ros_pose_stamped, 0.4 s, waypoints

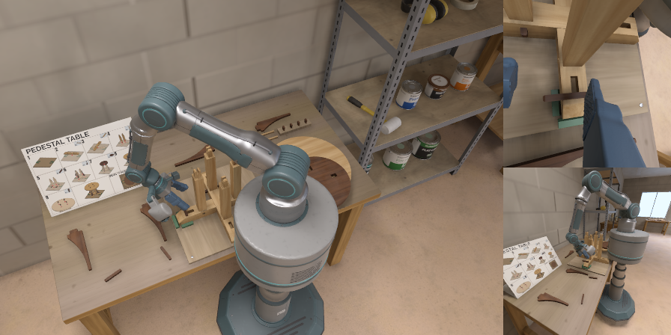R 303 266 847, -33 -49 -81, -92 36 16, 78. Base. Camera -608 450 2247, 55 -28 -79, -43 -90 2
pose: {position: {x: 0.3028, y: 0.2656, z: 0.8472}, orientation: {x: 0.554, y: -0.772, z: 0.108, w: 0.292}}
gripper: {position: 0.0785}
base: {forward: 0.0000, left: 0.0000, turn_left: 0.000}

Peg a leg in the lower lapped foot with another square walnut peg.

pose: {position: {x: 0.3235, y: 0.2699, z: 0.8484}, orientation: {x: 0.351, y: -0.852, z: 0.069, w: 0.381}}
gripper: {position: 0.0209}
base: {forward: 0.0000, left: 0.0001, turn_left: 0.000}
